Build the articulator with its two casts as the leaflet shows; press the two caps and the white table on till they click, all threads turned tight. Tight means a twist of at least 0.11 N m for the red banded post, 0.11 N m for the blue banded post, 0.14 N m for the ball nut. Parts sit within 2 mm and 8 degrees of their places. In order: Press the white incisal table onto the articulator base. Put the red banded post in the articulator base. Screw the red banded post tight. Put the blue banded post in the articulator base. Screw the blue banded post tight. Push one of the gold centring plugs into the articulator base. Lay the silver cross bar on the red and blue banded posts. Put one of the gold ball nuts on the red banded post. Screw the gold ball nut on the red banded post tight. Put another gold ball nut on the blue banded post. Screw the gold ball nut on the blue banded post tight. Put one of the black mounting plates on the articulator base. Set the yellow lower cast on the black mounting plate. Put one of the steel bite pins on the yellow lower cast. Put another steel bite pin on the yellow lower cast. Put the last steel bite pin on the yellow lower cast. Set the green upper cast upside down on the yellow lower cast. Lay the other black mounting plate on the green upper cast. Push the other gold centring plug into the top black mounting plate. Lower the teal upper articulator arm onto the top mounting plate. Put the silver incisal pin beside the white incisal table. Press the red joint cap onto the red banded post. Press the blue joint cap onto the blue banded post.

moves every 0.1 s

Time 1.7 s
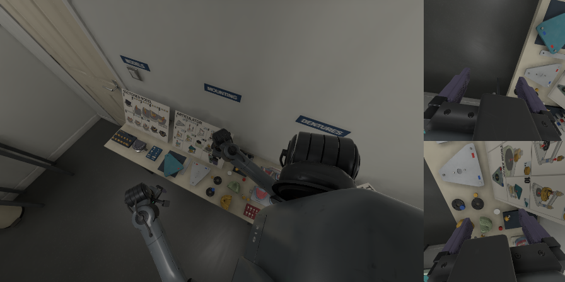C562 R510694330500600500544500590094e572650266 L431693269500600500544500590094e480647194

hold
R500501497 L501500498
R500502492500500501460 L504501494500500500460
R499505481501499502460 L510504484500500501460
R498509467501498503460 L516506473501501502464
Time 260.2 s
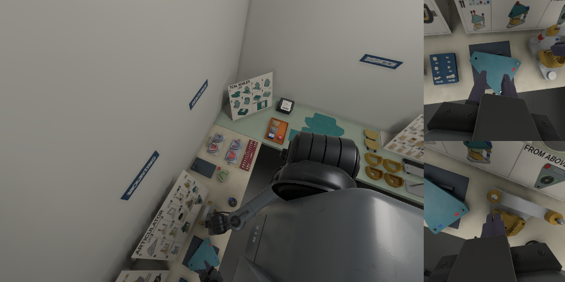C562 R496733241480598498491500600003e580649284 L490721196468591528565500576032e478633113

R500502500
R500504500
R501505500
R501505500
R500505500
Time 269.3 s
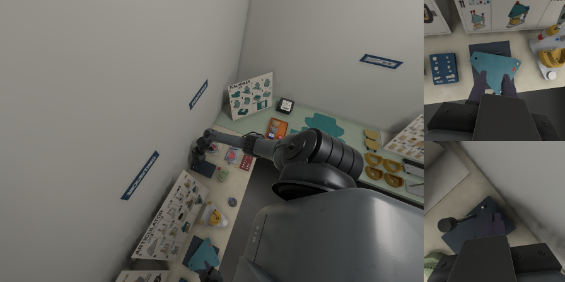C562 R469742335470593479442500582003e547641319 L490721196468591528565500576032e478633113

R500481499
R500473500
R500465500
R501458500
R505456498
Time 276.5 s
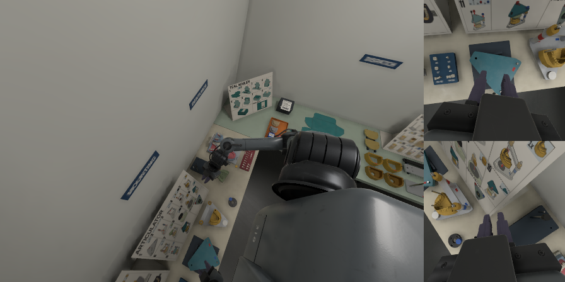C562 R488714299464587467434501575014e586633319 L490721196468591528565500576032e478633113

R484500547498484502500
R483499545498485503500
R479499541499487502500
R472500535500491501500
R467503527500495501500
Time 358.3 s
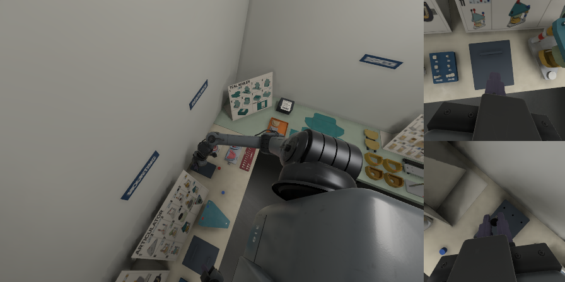C562 R472727323466593484457500590015e566638322 L491721196468591527564500577000e474634116

R500498500e499489515
R500495500e500494508
R500491500e501496505
R500488500
R500485500
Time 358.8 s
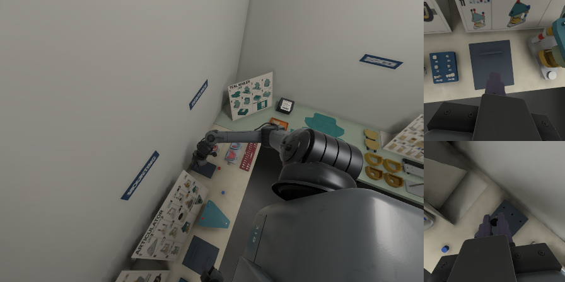C562 R472724323467593485457499590015e566634328 L491721196468591527564500577000e474634116

R501484497500501500500
R505484490500502500500
R512484481500503500500
R518484471500504501500
R522484463499505501500
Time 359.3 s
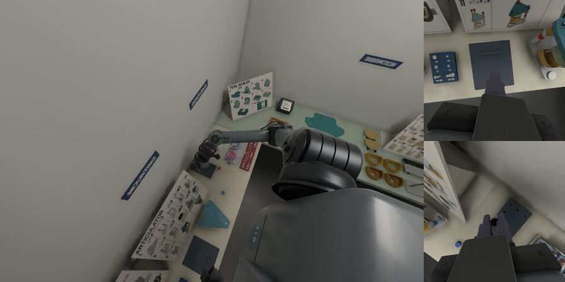C562 R477715314465593487461499592015e574632328 L491721196468591527564500577000e474634116

R525484460499506501500
R525483459499506501500
R525483459499506501500
R524484459500506501500
R524484459500506501500
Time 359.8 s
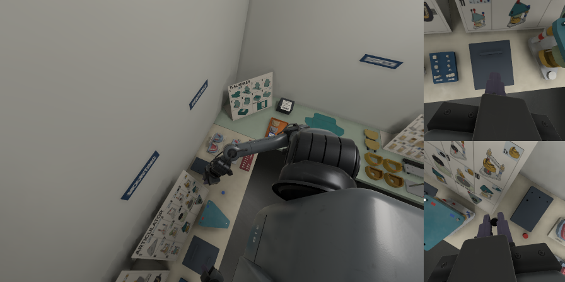C562 R489706294463592489472500596015e590628322 L491721196468591527564500577000e474634116

R525484459499506501500
R525484459499507502500
R523484460500506502500
R521486464500505501500
R518487469500505501500
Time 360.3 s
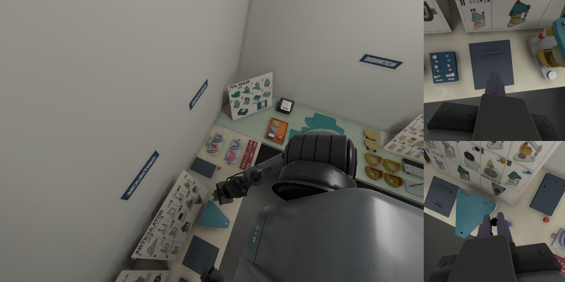C562 R503696271460591493484500599015e604624313 L489721197468591527565500576000e472633117

R518489470500505501500
R519491468500505501500
R518492466500504501500
R517495463501502500500
R515500461
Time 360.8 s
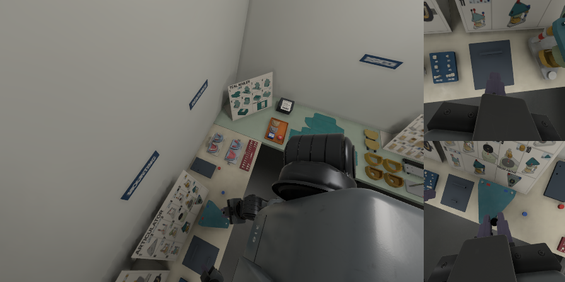C562 R514691251458591495490501600014e612627291 L491721196468591527564500577000e474634116

R511504468
R507506480
R503505491
R501503497
hold
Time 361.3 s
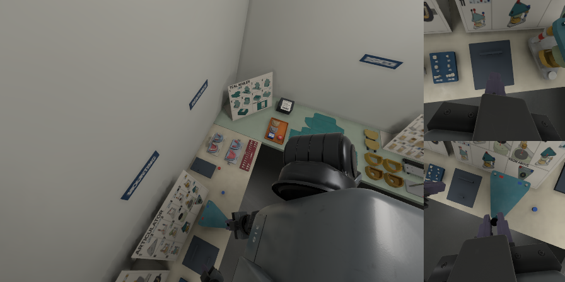C562 R518694241458591496491500600014e614628281 L491721196468591527564500577000e474634116

R500501500
hold
hold
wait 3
R499502500
R499503500
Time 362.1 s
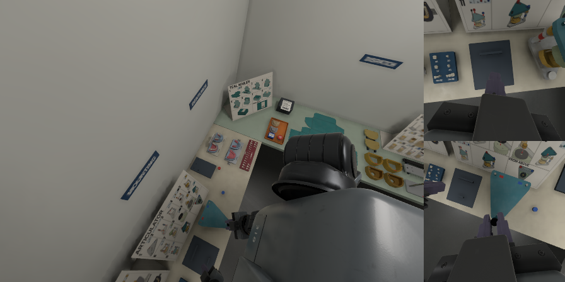C562 R518694241458591496491500600014e614628281 L491721196468591527564500577000e474634116

R500504501500501501500
R500506501
R500506500
R500507499
R500511500
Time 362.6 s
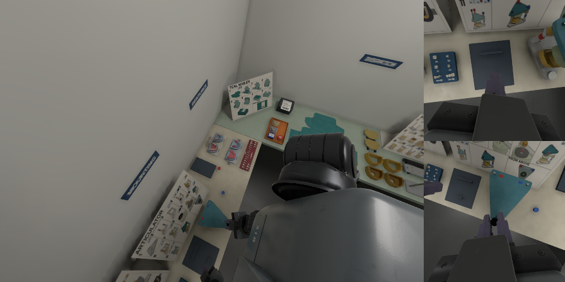C562 R518697241457590496492500600014e613628283 L491721196468591527564500577000e474634116

R500515501
R500518501
R500520500
R500522500
R500522500
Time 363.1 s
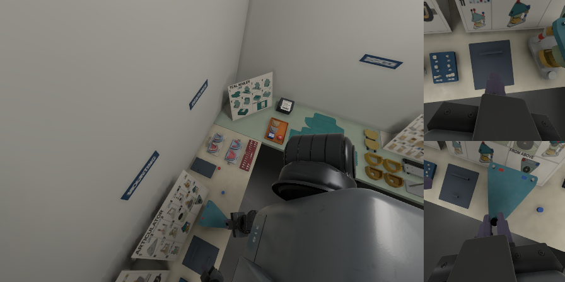C562 R518708241458590496492500600014e611630286 L491721196468591527564500577000e474634116

R500522500
R500521500
R500519500
R500516500
R500511500
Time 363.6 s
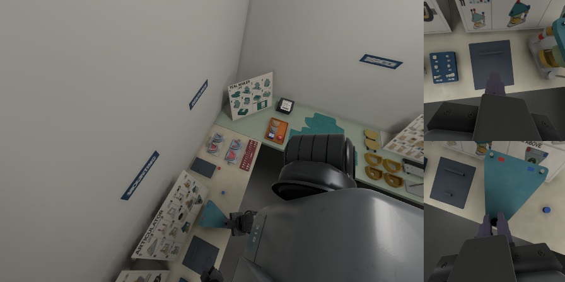C562 R518719241457590496492500600014e608632286 L491721196468591527564500577000e474634116

R500507500
R500504500
R500502500
hold
hold
R500500500500500500511
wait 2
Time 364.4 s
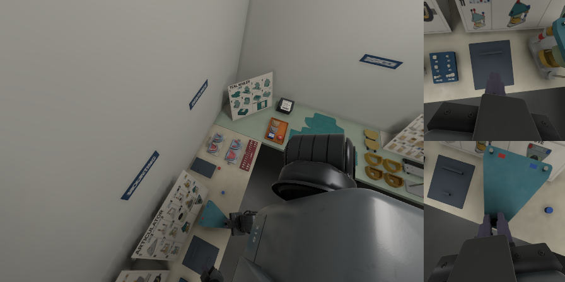C562 R518721241458590496492500600014e608633286 L491721196468591527564500577000e474634116

hold
hold
hold
hold
R500497500
R500493500
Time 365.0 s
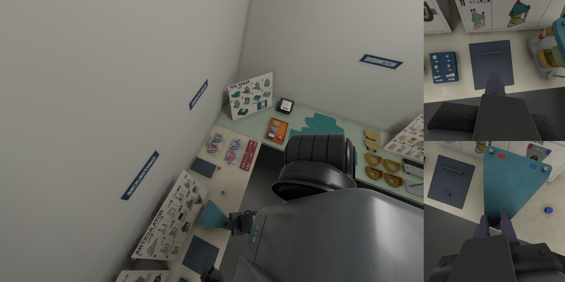C562 R518721241457590496492500600025e608633286 L491721196468591527564500577000e474634116

R500485502
R499479506500500499510
R498480517500501497500
R498485529500502496500
R498492541500502494500 L500500500
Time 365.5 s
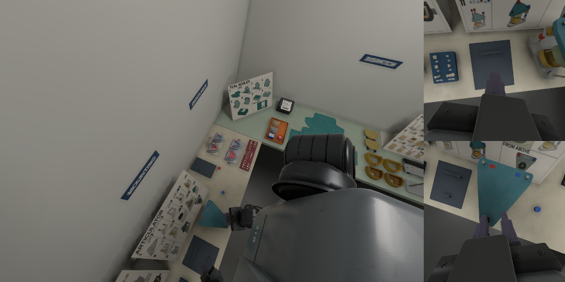C562 R516711249461592497493501600034e609630292 L489721197468591527565500576000e472633117

R497498548500502493500
R495501551500503493500
R496501551500503493500
R497500549500502493500
R498500547500502493500e496501506
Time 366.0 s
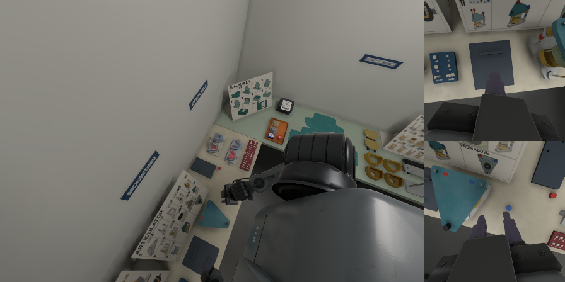C562 R515711276473596499498501600035e609625306 L491721196468591527564500577000e474634115

R499501547499503492500e487506510
R498501548499503492500e480510513
R498501550500503492500e476513512
R499502549500503492500 L500500500
R498501550499502492500
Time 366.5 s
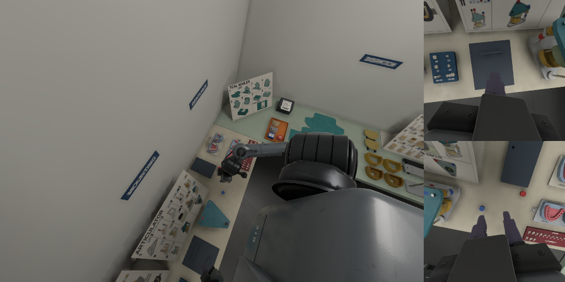C562 R514711304487599500504500600035e599629313 L491721196468591527564500577000e474634116

R496501550499502492500e467501532
R496505545499502492500e469491540
R498511540500502493500e473487535
R499523528500502495500e481495518
R500536514e489506500
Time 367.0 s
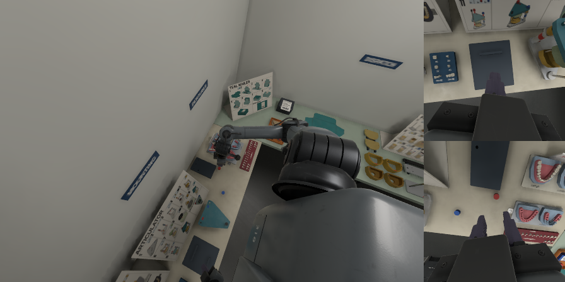C562 R513717327500600500508500600035e584627328 L491721196468591527564500577000e474634116

R500545503
R500549500
R500547499
R500542499
R500530499
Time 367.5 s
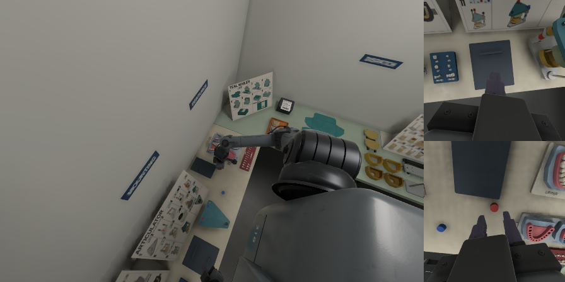C562 R513742328500600499508500600035e579634323 L491721196468591527564500577000e474634116

R500516499
R500507499
R500503499
hold
hold
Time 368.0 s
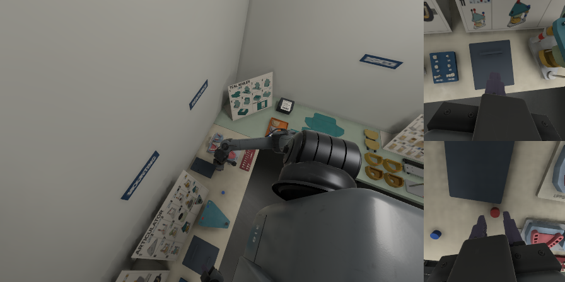C562 R513746328500600500508500600035e578635321 L491721196468591527564500577000e474634116

hold
R500502501
R500504501
R500508500
R500512500
R500513500
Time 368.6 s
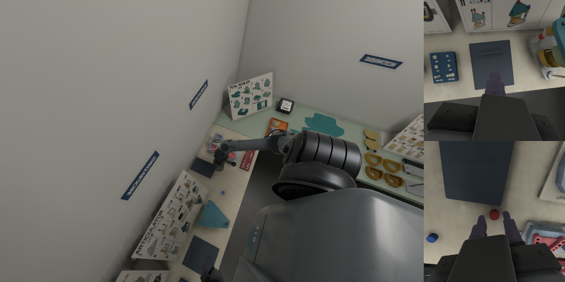C562 R513750328500600500508500600035e576637320 L491721196468591527564500577000e474634116

R500511499
R500507500
R500504500
hold
hold
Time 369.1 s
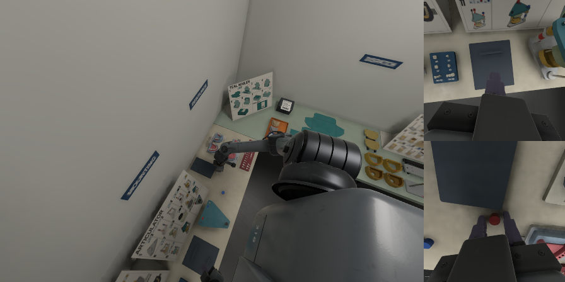C562 R513754328500600500508500600035e574638319 L491721196468591527564500577000e474634116

R500500500500500499464
hold
hold
hold
hold
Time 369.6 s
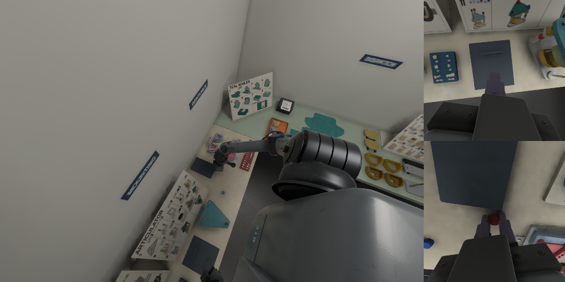C562 R513754328501600500508500600021e574638319 L491721196468591527564500577000e474634116

hold
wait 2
R500498500
R500494498
R498487492
R495482484500501500500
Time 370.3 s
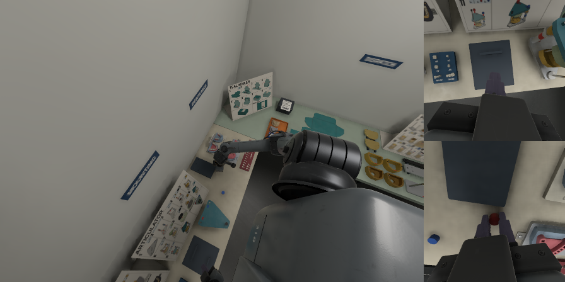C562 R512749325500600500508500600020e576637320 L491721196468591527564500577000e474634116

R492478473500502500500
R490475463
R489475458500502500500
R488475457
R488475456500502500500
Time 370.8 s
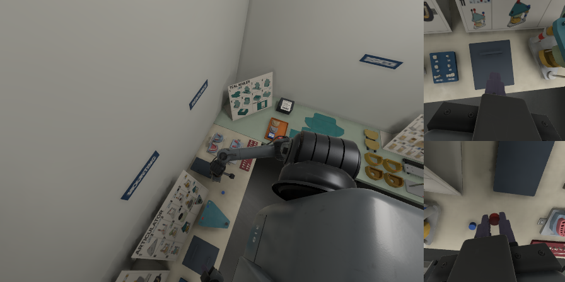C562 R506735304500600500512500599020e580639314 L491721196468591527564500577000e474634116

R488474456500502500500
R488475456499502499500e493514475
R488475457499502499500e489517468
R487475457500502500500e488519455
R487476456e490520434
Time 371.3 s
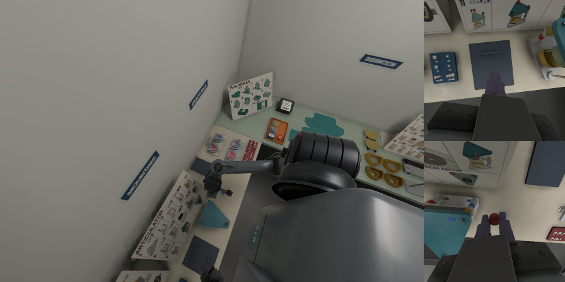C562 R500721280500600500516500599020e577647297 L491721196468591527564500577000e474634116

R486481455500501499500e491514430
R485487455500502499500e492506451
R482493455e487504480
R480497455
R478500456
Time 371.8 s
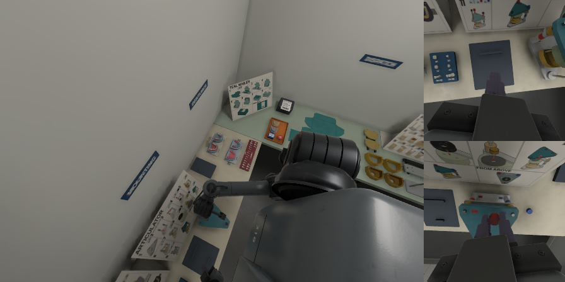C562 R490716255501600500517500598020e570652276 L491721196468591527564500577000e474634116

R480501458
R485503467
R490506478
R495506489
R499503497
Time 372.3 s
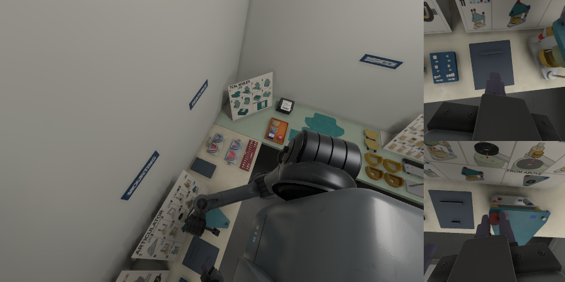C562 R484718242501600500517500598020e558653278 L491721196468591527564500577000e474634116

R500502500
R500501500
hold
hold
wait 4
R500502500
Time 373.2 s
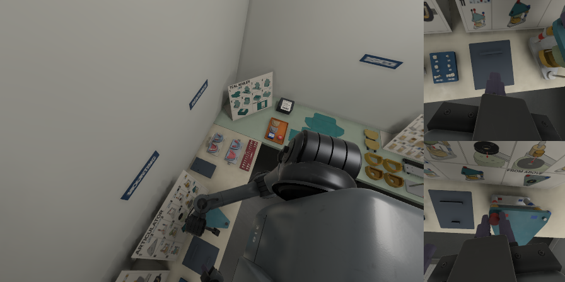C562 R484719242501600500517500598020e558653278 L491721196468591527564500577000e474634116

R501503501
R501504501
R501505500
R500506500
R500506500
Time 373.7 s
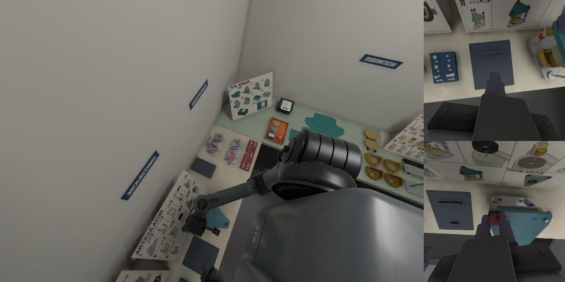C562 R485721242501600500517500598020e557653281 L491721196468591527564500577000e474634116

R500507500
R500506500
R500507500
hold
R500507500500500501500
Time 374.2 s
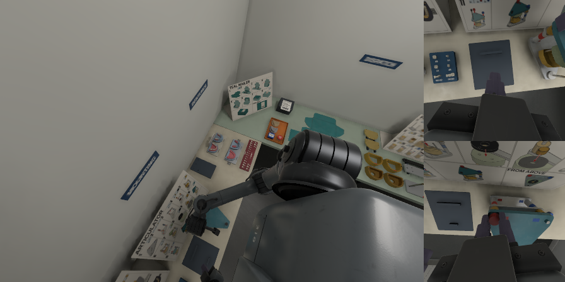C562 R483722243501600500518500598020e555653283 L489721197468591527565500576000e472633116

hold
R500505500
R500504500
R500501500
R500499500
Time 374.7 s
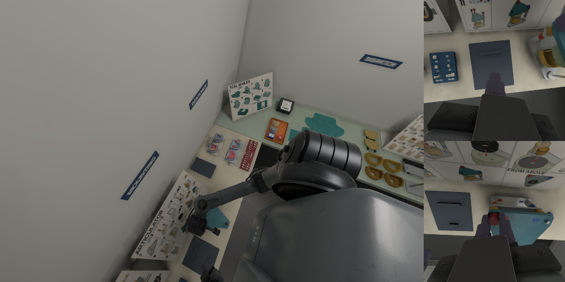C562 R485722242500600500517500598020e557653283 L491721196468591527564500577000e474634116

R500498500
R499498500
R499498500
hold
hold
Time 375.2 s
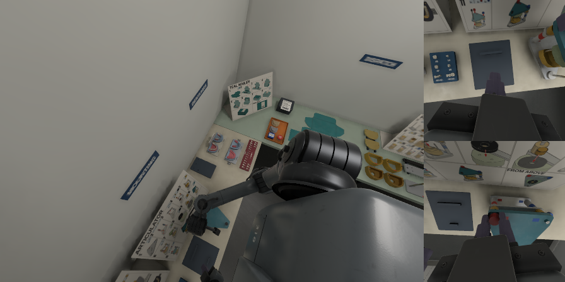C562 R483721243500600500518500598021e556653284 L489721197468591527565500576000e472633116

hold
hold
R499500499
R499501499
R499502500
R499502500
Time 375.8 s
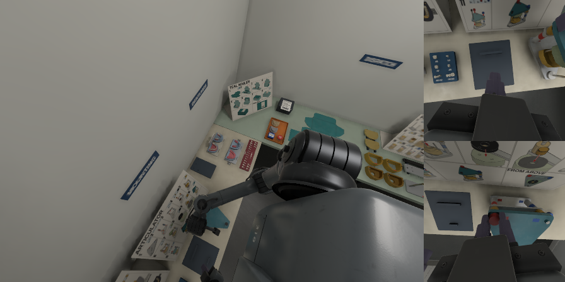C562 R483722243500600500518500598021e555653283 L489721197468591527565500576000e472633116

R500501500500500500511
hold
hold
hold
hold
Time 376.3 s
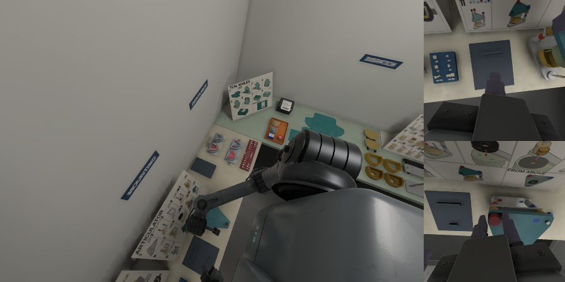C562 R485722242500600500517500599032e556653283 L491721196468591527564500577000e474634116

R500497500
R500493500
R502484501
R504477505500500500504
R512480515500501500500
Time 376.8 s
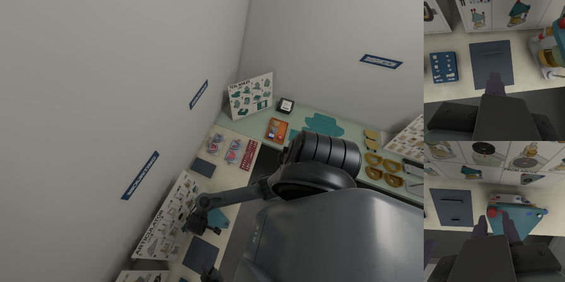C562 R486714244500600499517501598032e562653275 L491721196468591527564500577000e474634116

R521486527e530495482
R528493536501502500500
R531498539501503500500
R533500541
R533501541500502499500
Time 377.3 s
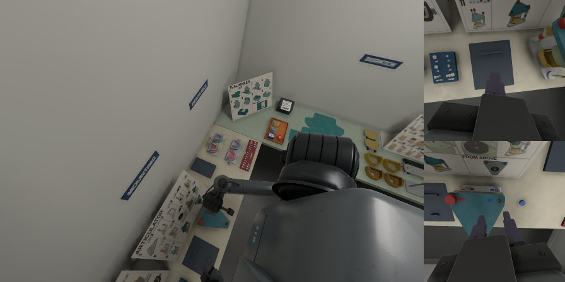C562 R502711264500600500521500598036e581649272 L491721196468591527564500577000e474634115

R532501541500503500500
R531501540500503500500
R529505538
R524512529500502500500e523488526
R514523520e521486555
